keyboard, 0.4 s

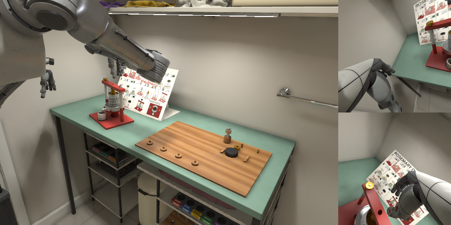R -269 275 1166, -1 100 0, 34 0 94, 39, tips 14 23 134, 26 78 135, 7 79 136, -11 43 71. L -570 338 1029, 0 100 0, 17 0 -99, 104, tips 9 10 133, 25 -112 135, 6 -113 135, -11 -113 131. Base. Camera 1370, 1 38 92, 100 -3 0

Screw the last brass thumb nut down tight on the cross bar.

R> d81 f17 s46 e12
